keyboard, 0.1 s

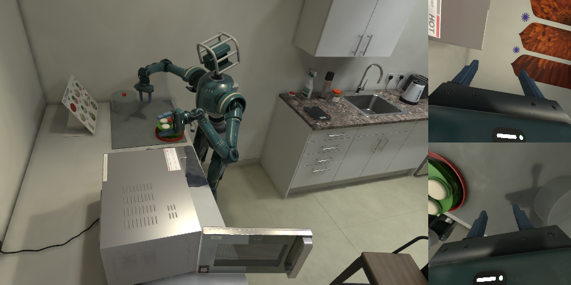R -384 971 1769, 1 100 0, -96 1 29, 56. L -176 748 1121, -83 9 -55, -9 -100 -3, 88. Base. Camera 2056, 7 59 81, 99 -11 0

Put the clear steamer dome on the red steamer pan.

R> a18 w13 q8
